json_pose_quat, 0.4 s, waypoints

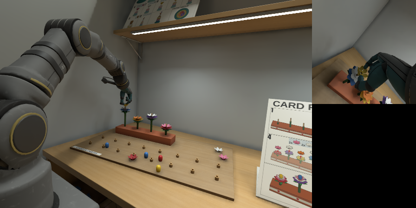R 610 256 163, 1 6 -100, 99 13 2, 13, tips 14 20 91, 14 56 92, 5 36 58. Base. Camera -11 -340 314, 83 54 -16, 55 -83 5
{"arm": {"position": [0.610, 0.256, 0.163], "rotation": [0.016, -0.658, -0.752, -0.028], "gripper": 0.013, "thumb": [0.014, 0.020, 0.091], "index": [0.014, 0.056, 0.092], "middle": [0.005, 0.036, 0.058]}, "base": [0.000, 0.000, 0.000]}

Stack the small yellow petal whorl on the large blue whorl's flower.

{"arm": {"position": [0.610, 0.256, 0.148], "gripper": 0.015, "thumb": [0.014, 0.019, 0.091], "index": [0.014, 0.057, 0.092]}}
